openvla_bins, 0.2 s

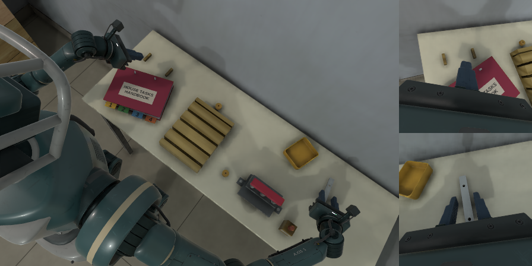R 438 219 938, 35 -41 84, 86 49 -12, 34. L -212 -268 962, 58 -6 81, 46 84 -27, 0. Base. Camera 1755, 6 -33 -94

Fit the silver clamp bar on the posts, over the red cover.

129 127 134 128 128 128 78 128 128 128 128 128 128 1 128 128 128
